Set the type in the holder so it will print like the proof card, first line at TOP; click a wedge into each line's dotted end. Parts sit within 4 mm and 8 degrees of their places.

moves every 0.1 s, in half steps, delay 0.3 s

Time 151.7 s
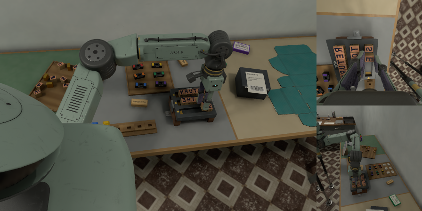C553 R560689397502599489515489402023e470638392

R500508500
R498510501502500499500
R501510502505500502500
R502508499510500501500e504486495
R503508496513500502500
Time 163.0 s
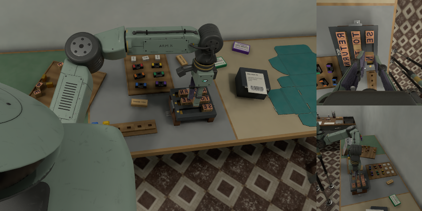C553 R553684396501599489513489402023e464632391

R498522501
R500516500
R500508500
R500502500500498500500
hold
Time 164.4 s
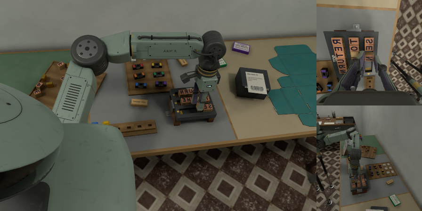C553 R555689396502599489516489402023e464635392

R501508502
R501508502502500499500
R500508500504500500500
R500510500510500501500e502486495
R503510496513500502500e503484494
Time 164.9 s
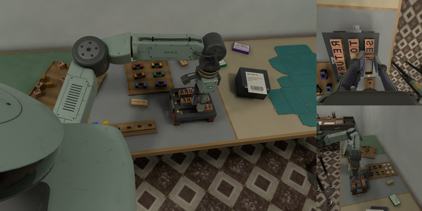C553 R555691396502599489516489402023e465636393

R503508496515500503500e505494497
R503506498513500502510e504504500
R502504499505500502504
hold
hold
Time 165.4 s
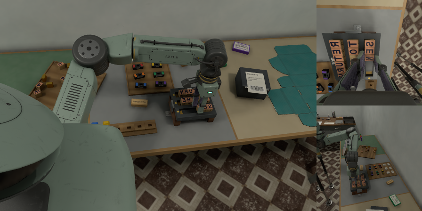C553 R556694396500600499516499401023e466634392

hold
hold
R500488500
R497474499
R483464503500494500500e485494502
R462464510500486500504e465502508
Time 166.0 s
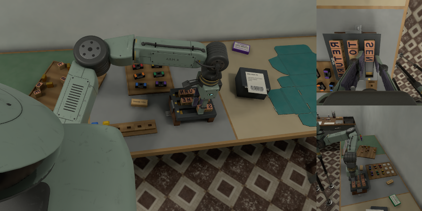C553 R556694396500600500516500401027e466635392

R428476519500474500500
R396490526500464500500
R375498531500458500500e377488498
R365502534498454501500
R363502533498452501500e372516489
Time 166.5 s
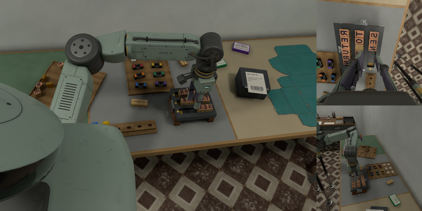C553 R548687397500600500525500403031e458634393

R363500533498450501500e373524482
R364500532498452501500e379512469
R361500534499452503500e383500455
R363500533499452503500e390498447
R364502532498452501500e398500440
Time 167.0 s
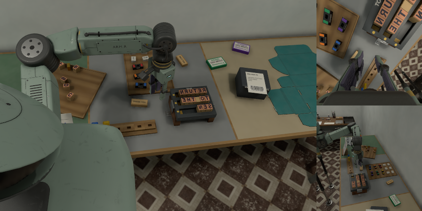C553 R514686406501600500562500422031e425635390

R363502533498452501500e405502436
R363500533501452502500e416504435
R364500535501454502500e426502434
R367500533498454501500e436502435
R365500534498452501500e444502437
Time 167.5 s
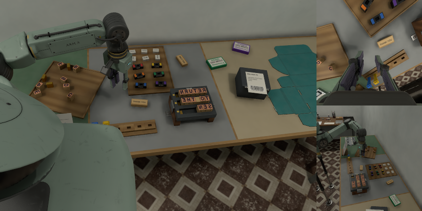C553 R478686414501600500590499456031e396636376

R367502533501454502500e452504442
R375512531501458502500e461506451
R396522526501464502500
R430538518501474502500
R462550510501486502500
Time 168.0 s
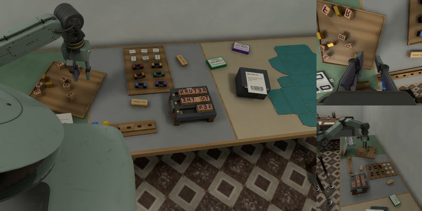C553 R442687423501600500600499497031e379637359

R486550503
R498542501
R502528499500500500500
R502514499
R500506500
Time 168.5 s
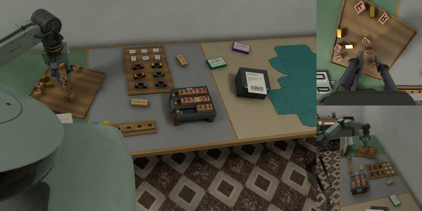C553 R425697427500600500598500517031e373644353

Re503494501
hold
hold
hold
R500508500
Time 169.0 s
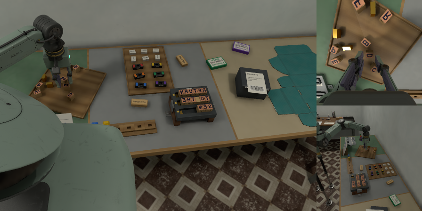C553 R425701427500600500598500518031e373644353

R502516499
R502524499
R500524500
R500518500
R500510500500500500488
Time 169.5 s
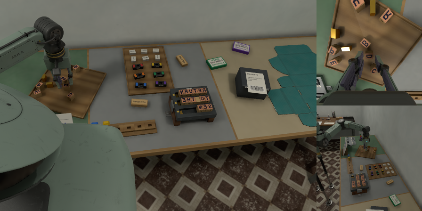C553 R425703427500600500598500517031e373645353

R500506500
hold
R501502502
hold
R500502500
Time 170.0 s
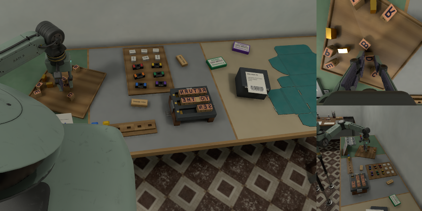C553 R425706427500600500598500517024e372647354

R500502500500500500495
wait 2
R500490500
R500472500
R508440498500504500500e509466500
R522416495500508500500e516452505
R554408486499520498500e525452516
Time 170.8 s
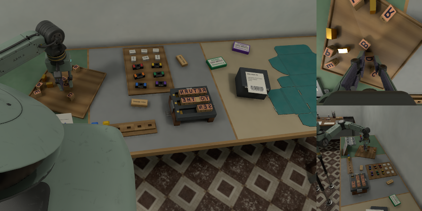C553 R425705427500600500598500517023e373647354

R584422478499530498500
R612450472499540498500
R625482469498544497500e540494551
R633496467500548496500e548498558
R633500467500548496500e554500559
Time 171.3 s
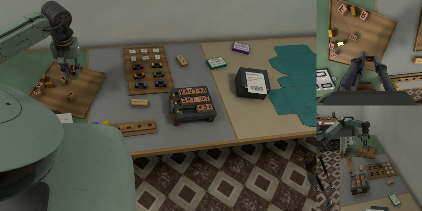C553 R439685424501600500600499501023e377637356

R632500465500548496500e563502563
R634500464497548495500e571502566
R630500466497548495500e579502564
R633502467498548497500e588506563
R631502468498548497500e598506560
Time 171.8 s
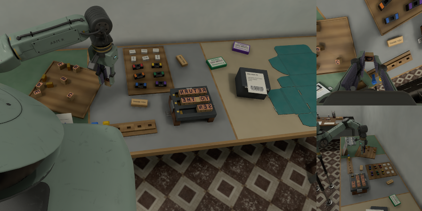C553 R473684415503600499591497459023e391636372

R628500467498546497500e602504551
R628500467498546497500e608506545
R632500465498548497500e618506539
R628500467498548497500e621508531
R630500466498548497500e627510523
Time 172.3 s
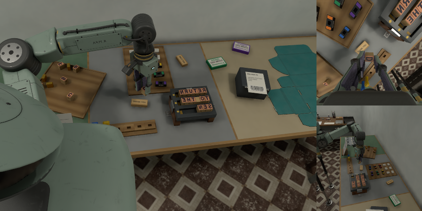C553 R508684406504600494565493424023e415637387

R625500469498544497500e626510512
R611502473496540497500e611510502
R582502479499530498500
R550502488499518498500
R521508497499508498500
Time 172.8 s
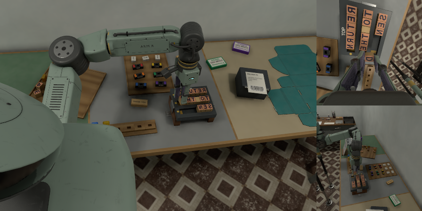C553 R541684398502599490528490404023e448639395

R505516502
R500520500
R500520500
R500516500
R498510501
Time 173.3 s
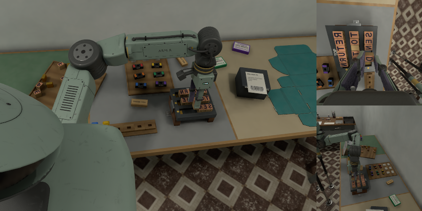C553 R551686395502599488515488402023e461641395

hold
R500500500
hold
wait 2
R500502500
R503504501
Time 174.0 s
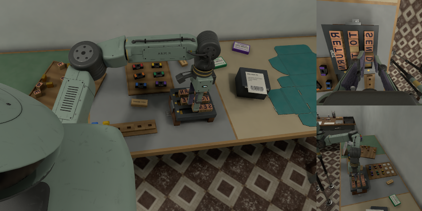C553 R551689395502599488516488402023e461643395

R503506501
R503508501
R501510502502500499500
R501510502
R500508500505500502500
R501508497510500501500
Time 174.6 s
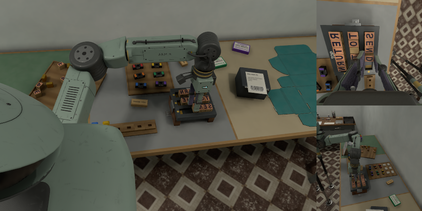C553 R551691396502599489516488402023e461644395

R503508496514500501500e500482496
R503508496514500501500
R503506496511500503510
R502504499505500502504
hold
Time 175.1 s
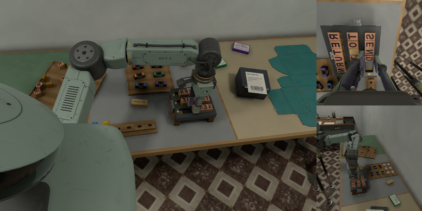C553 R552693395501600497516496401023e461643395

hold
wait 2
R500488500
R496476500
R482466501500494500500
R462466505500486500504
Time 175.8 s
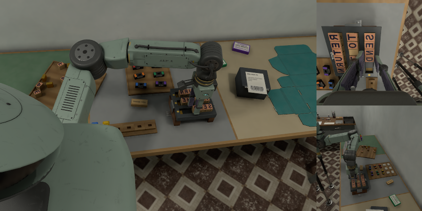C553 R552693395500600500516500401027e462641395

R428476510500472500500e429480501
R399492515498462501500e401482498
R378500520498456501500e381486493
R374502520498454501500e377490484
R368500519500450500500
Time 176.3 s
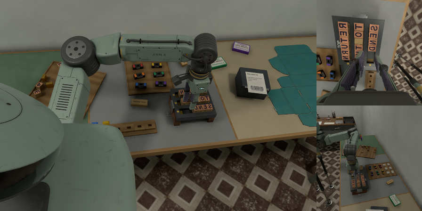C553 R544686396500600501526500403031e454637394

R368500519500452500500
R368500519498452501500e380496457
R371500519498452501500e388494448
R369500520499450503500e393496440
R367500520499450503500e397502434
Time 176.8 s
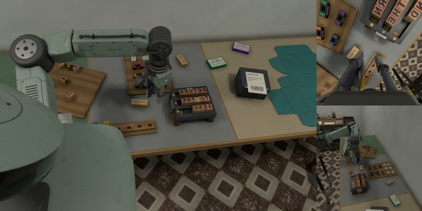C553 R507686401501600501566500425031e415635387

R371500519498452501500e405502429
R371502519498452501500e411502423
R371500519498452501500e422504422
R371500519499452503500e431504422
R374500520501454502500e441504423
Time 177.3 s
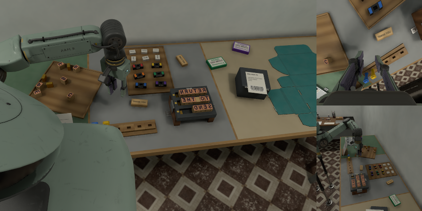C553 R477686406501600500591500458031e393635373

R373500518501454502500e449504425
R371500519498452501500e458502429
R369500520498452501500e465502433
R369500520501452502500e470504439
R373502518501452502500e475508447
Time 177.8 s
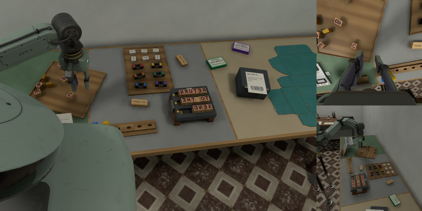C553 R443686411500600500600500500031e375636352

R382512518501456502500e481508458
R399524515501462502500e487508468
R432538510501474502500
R466548505501488502500
R488550502500496500500
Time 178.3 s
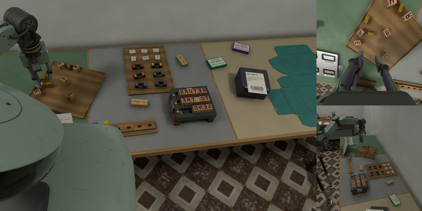C553 R409687416501600500591499542031e367638336

R497544502
R501528502
R502514499501500502500
R502504499
hold
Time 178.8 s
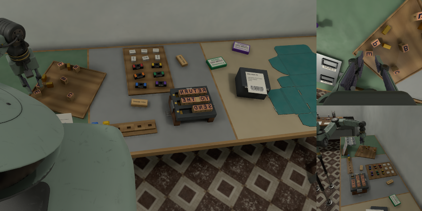C553 R399698417501600500585499553031e364644334

hold
hold
R500500500
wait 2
R500508500
R500518500500498500500
R500524500
R500524500e500502500
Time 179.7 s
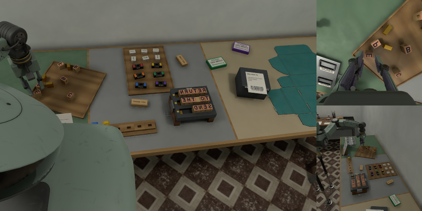C553 R399700417500600500585500553031e364645334

R500520500e500502500
R499512498500500500488
R498506501
hold
R500502500
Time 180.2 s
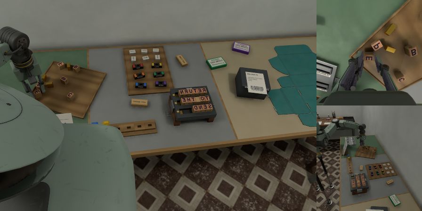C553 R400706417500600500584500554031e364647334

hold
hold
R500502500500500500495
hold
hold
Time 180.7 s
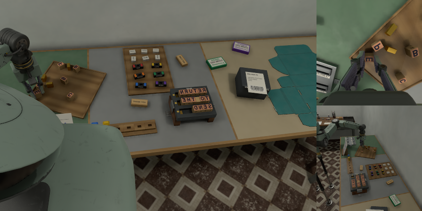C553 R399706417500600500584500554023e364647334

R500488500
R502472499
R511440499500504500500
R523416496500508500500e513458507
R555410492499522498500e518454515
R589420487499534498500e521462529
R618452482499546498500e521478541
R633480480501552497500e524488551
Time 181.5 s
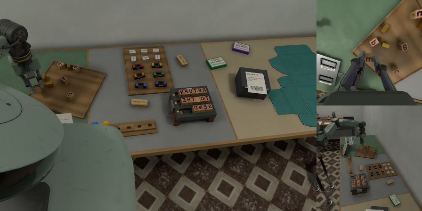C553 R403693416500600501587500550023e366640335

R638496480500554496500e527498561
R637500478500552496500e534502568
R639502477500552496500e542502575
R641502478500554496500e550502582
R640500479500554496500e561500585
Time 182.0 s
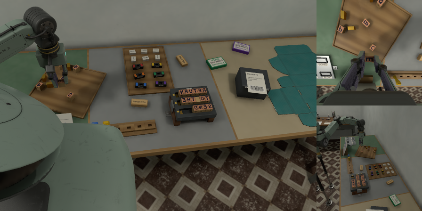C553 R432684412502600501599498513023e371636345

R637500478497554495500e571500586
R639500478497554495500e583502587
R641500478500554496500e593502585
R638500480500552496500e601504579
R640500479498554497500e612504573
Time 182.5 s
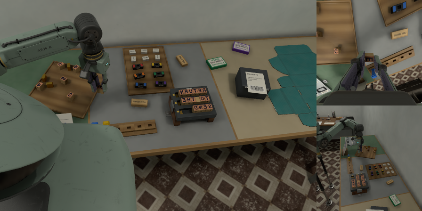C553 R468684407504600498594495466023e386636366

R640502479498554497500e621504565
R640500479498554497500e625508556
R640500479498554497500e631508546
R635502479498552497500e634512535
R632500481498550497500e632512523
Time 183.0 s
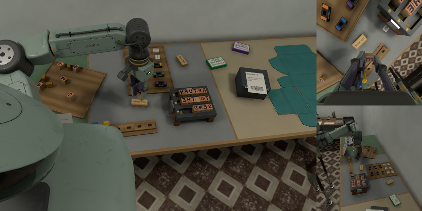C553 R504684401504600494566492425023e414636387

R618500482498546497500e623512511
R589502487499536498500e593508503
R556504494501522497500
R525510500
R507516501
